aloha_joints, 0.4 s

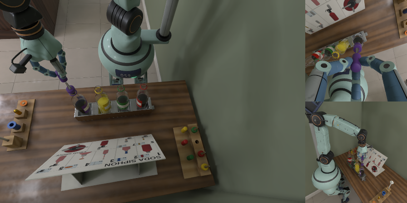R joints 44 -7 115 10 65 92, 270 -225 364, 6 3 -100, -77 -64 -6, 15, tips 0 -16 146, 14 8 146, -13 7 146. Torso joints 263. Base. Camera 613 -6 811, -43 15 -89, 12 99 10
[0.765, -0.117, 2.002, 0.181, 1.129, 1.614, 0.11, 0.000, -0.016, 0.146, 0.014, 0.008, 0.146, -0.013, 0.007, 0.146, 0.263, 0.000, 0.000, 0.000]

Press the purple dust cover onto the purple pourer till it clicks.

[0.759, -0.104, 2.029, 0.182, 1.090, 1.612, 0.00, 0.000, -0.004, 0.140, -0.002, 0.000, 0.137, 0.002, -0.003, 0.137, 0.263, 0.000, 0.000, 0.000]
